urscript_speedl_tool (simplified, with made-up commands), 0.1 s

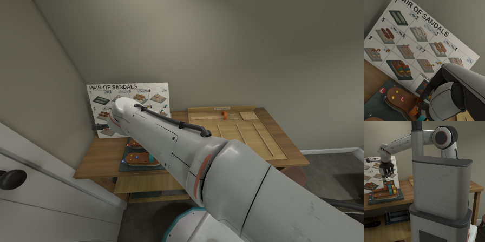R -177 480 373, -1 100 3, -8 -3 100, 0, tips 21 51 176, 22 83 179, 9 62 106, -14 57 94, -30 56 84. Base. Head 43 46. Camera 1386, 0 72 69, 100 0 0

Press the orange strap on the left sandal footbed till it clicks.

speedl(in_tool([-0.006, -0.005, 0.036, 0.00, 0.00, 0.00]), a=5)
rq_move(255)
set_thumb([0.000, 0.000, 0.000])
set_index([0.000, 0.000, 0.000])
set_middle([0.000, 0.000, 0.000])
set_ring([0.000, 0.000, 0.000])
set_little([0.000, 0.000, 0.000])
set_base([0.000, 0.000, 0.00])
set_head([0.00, 0.00])
